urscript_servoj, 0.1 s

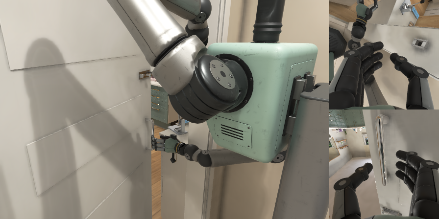R joints -6 13 -35 96 36 -2 -80, 596 -146 1006, 100 -1 -6, 1 100 0, 46, tips 0 -32 145, 23 31 146, 0 31 146, -23 31 146. L joints 139 17 -91 135 -51 7 -24, 342 -106 1357, 33 -47 -82, 31 -77 56, 14, tips 0 21 145, 23 -11 147, 0 -10 147, -23 -10 147. Torso joints 916. Camera -165 587 1528, 66 -68 -32, -71 -70 1
servoj([-0.1113, 0.2349, -0.6097, 1.6684, 0.6332, -0.0263, -1.3962]) # right
rq_move(162) # right
set_thumb([0.000, -0.032, 0.145]) # right
set_index([0.023, 0.031, 0.146]) # right
set_middle([0.000, 0.031, 0.146]) # right
set_ring([-0.023, 0.031, 0.146]) # right
servoj([2.4256, 0.3007, -1.5965, 2.3556, -0.8980, 0.1236, -0.4155]) # left
rq_move(227) # left
set_thumb([0.000, 0.021, 0.145]) # left
set_index([0.023, -0.011, 0.147]) # left
set_middle([0.000, -0.010, 0.147]) # left
set_ring([-0.023, -0.010, 0.147]) # left
set_torso([0.916])

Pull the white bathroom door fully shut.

servoj([-0.0660, 0.2274, -0.5967, 1.6303, 0.6110, -0.0404, -1.3803]) # right
rq_move(181) # right
set_thumb([0.000, -0.028, 0.145]) # right
set_index([0.023, 0.027, 0.146]) # right
set_middle([0.000, 0.027, 0.146]) # right
set_ring([-0.023, 0.027, 0.146]) # right
servoj([2.4247, 0.3011, -1.5974, 2.3547, -0.8978, 0.1236, -0.4171]) # left
rq_move(249) # left
set_thumb([0.000, 0.015, 0.145]) # left
set_index([0.023, -0.005, 0.147]) # left
set_middle([0.000, -0.004, 0.147]) # left
set_ring([-0.023, -0.004, 0.147]) # left
